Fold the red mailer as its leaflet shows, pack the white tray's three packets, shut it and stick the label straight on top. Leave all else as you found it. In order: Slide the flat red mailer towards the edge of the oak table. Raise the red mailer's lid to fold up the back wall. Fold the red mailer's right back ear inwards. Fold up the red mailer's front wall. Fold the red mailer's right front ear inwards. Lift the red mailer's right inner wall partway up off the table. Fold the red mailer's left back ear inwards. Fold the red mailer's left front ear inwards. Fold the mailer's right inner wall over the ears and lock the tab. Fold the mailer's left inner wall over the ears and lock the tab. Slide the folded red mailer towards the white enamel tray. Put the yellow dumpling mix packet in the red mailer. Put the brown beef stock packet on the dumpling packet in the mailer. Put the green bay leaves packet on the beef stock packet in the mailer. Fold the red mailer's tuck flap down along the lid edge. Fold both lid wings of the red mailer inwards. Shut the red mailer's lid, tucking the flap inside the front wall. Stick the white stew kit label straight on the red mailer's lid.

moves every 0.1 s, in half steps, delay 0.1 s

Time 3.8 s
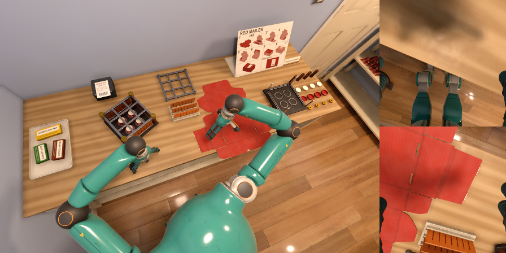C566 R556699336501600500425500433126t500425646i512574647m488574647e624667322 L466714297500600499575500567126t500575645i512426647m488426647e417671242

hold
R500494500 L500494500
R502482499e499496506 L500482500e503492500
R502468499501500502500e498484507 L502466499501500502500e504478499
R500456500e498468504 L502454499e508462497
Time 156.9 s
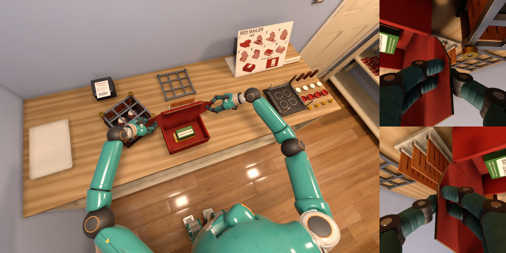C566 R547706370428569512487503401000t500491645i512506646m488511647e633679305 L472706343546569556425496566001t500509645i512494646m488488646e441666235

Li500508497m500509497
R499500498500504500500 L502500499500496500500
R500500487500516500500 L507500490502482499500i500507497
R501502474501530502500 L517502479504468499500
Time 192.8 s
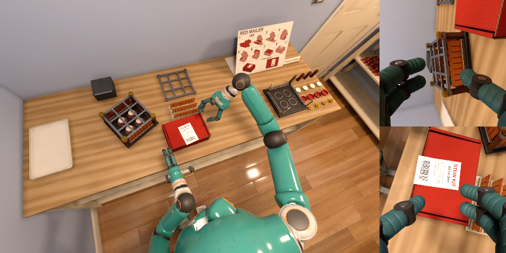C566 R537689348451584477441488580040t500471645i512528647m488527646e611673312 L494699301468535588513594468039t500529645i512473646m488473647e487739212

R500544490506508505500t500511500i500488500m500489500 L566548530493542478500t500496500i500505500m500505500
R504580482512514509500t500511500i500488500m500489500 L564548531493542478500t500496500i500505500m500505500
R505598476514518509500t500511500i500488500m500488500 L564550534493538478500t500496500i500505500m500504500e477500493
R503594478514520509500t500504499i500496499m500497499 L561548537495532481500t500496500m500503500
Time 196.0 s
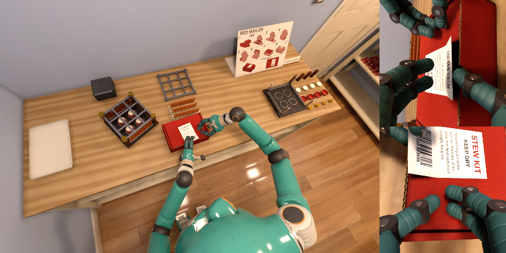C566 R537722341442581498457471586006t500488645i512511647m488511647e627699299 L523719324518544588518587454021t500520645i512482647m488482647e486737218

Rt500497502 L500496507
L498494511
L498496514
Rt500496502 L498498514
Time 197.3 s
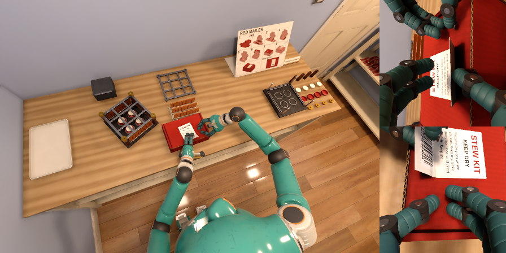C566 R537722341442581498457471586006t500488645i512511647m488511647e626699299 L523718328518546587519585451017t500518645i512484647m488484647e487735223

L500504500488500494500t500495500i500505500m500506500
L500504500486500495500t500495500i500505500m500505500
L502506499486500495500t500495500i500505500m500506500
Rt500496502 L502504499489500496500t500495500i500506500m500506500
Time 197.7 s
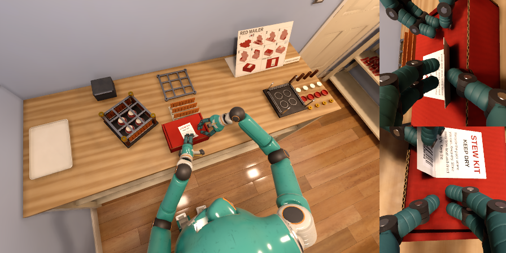C566 R537722341442581498457471586006t500488645i512511647m488511647e627699299 L523719328520554582522579443005t500512645i512490647m488490647e488734226

L502504499492500496500t500495500i500506500m500505500
L500504500t500499500i500501500m500501500
Lt500493496i500507496m500505497
L500502503498500501500t500485492i500513493m500511494
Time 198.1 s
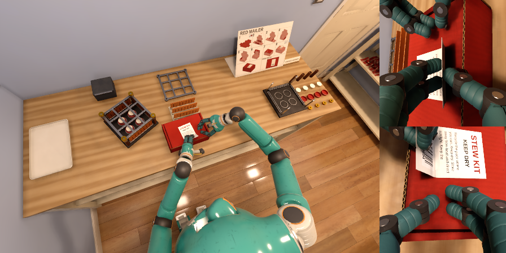C566 R537722341442581498457471586006t500488645i512511647m488511647e627699299 L523720328522557579524576439000t500509646i512492648m488494647e488733227

Lt500480488i500516491m500515492
Lm500514493
hold
Lt500481490i500515493
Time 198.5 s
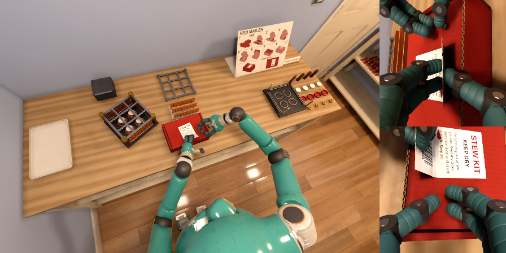C566 R537722341441581498457471586006t500488646i512511647m488511647e627699299 L523720328521557579523575439000t500507644i512494646m488496646e488733227

L498496501503500500500
L498492501504500502500
L498492501504500502500t500482490
L498492501504500502500
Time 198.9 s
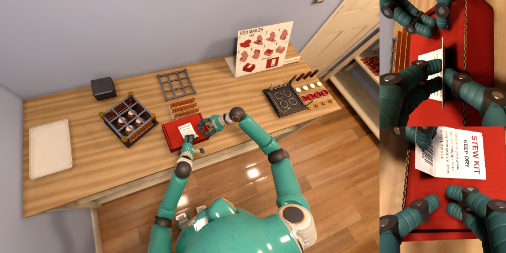C566 R537722341441581498457471586006t500488646i512511647m488511647e626699299 L523719328521556580523577440000t500507644i512494646m488496646e488733227

L497494502504500502500
Rt500495501 L498494504504500502500
hold
hold
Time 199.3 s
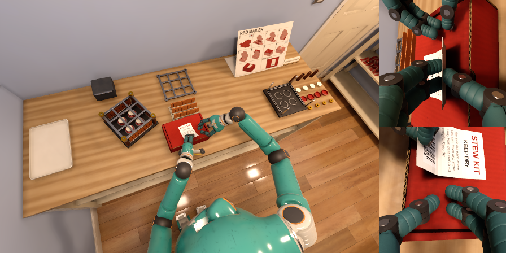C566 R537722341441581498457471586007t500488645i512511647m488511647e626699299 L523717328520554582522579443000t500507644i512494646m488496646e488733227

hold
L498492504511500504500
Rt500496502 L496482508519500508500
L494480509523500510500
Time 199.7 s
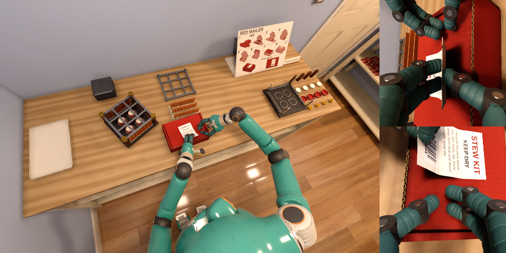C566 R537722341441581498457471586007t500487645i512511647m488511647e626699299 L523715329519550585521582447000t500507644i512494646m488496646e487734226

L494480509524502509500
L491474512526504508500
Rt500496502 L488466517529508508500
L484462525532510509500i500517491
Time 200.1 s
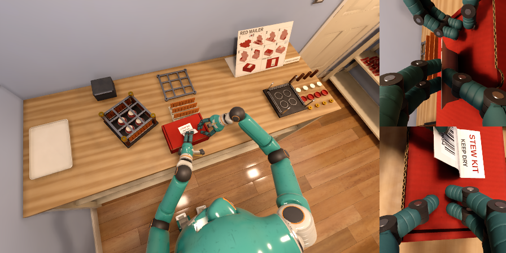C566 R537722341441581498457471586007t500487646i512511647m488511647e626699299 L521710332518534592514592463000t500507644i512493647m488496645e483735223

L479470529529512508500t500485492i500514493m500511495
L485482519519508505500t500488494i500511495m500509496
Rt500497502
L501500502
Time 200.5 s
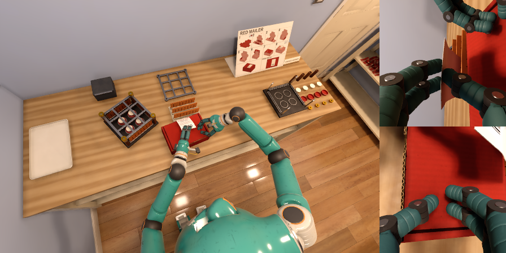C566 R537722341442581498457471586007t500487646i512511647m488511647e627699299 L518704336523519596508597479000t500507644i512494646m488496646e476734223

hold
Rt500497501
hold
hold
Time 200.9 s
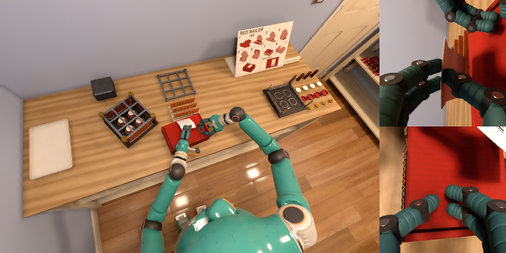C566 R537722341441581498457471586007t500487646i512511647m488511647e627699299 L518704336523519596508597479000t500507644i512494646m488496646e477734223

L500502503
Rt500498501
hold
L501500502
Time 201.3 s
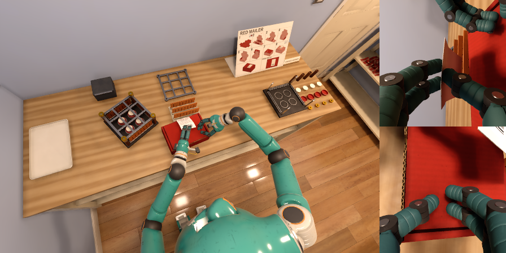C566 R537722341442581498457471586007t500487646i512511647m488511647e627699299 L518704336523519596508597479000t500507644i512494646m488496646e476734223

hold
Le479494506
Le454484512
Rt500498500 L498500501e442476517
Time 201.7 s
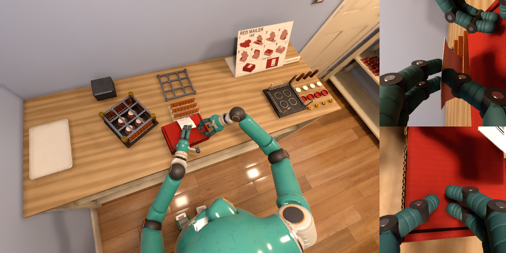C566 R537722341441581498457471586007t500487646i512511647m488511647e627699299 L518704336523519596508597479000t500507644i512494646m488496646e472732225

Le441470518
Le442468519
Le460476513
hold
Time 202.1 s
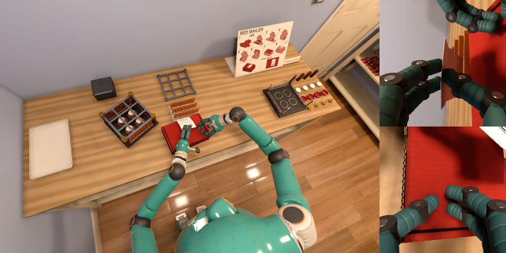C566 R537722341442581498457471586007t500487645i512511647m488511647e626699299 L518704336522519596508597479000t500507644i512494646m488496646e461726229

hold
Rt500498501
hold
hold
L501514502500494500500
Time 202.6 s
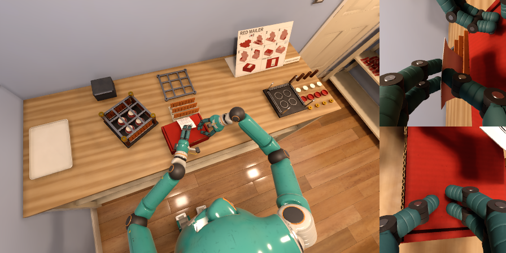C566 R537722341442581498457471586007t500487645i512511647m488511647e626699299 L518704336523519596508597479000t500507644i512494646m488496646e461726229

Rt500499502 L502530499497484500500
L504536495493484498500
L506530491490490497500
L506526491485496494500m500511495
